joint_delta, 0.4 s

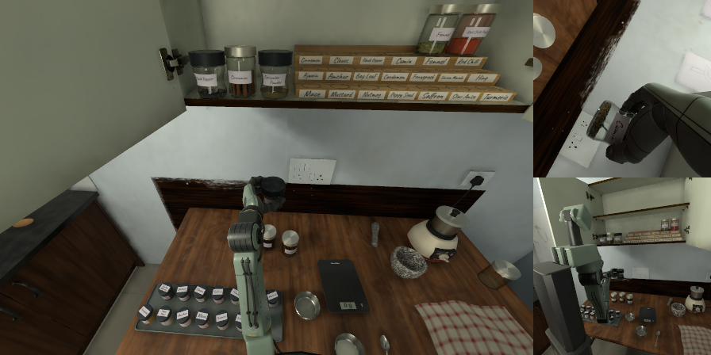R joints -36 10 133 -23 -67 -67, 608 234 406, 89 -38 -24, 39 92 0, 71, tips 20 11 149, 27 99 150, 5 104 150, -16 105 146. Torso joints 671. Base. Head 24 38. Camera 109 35 904, 72 32 -62, 40 -92 0

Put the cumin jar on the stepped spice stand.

R625572580647373393485t499536494i499482498m500487498r501494500 B500500500
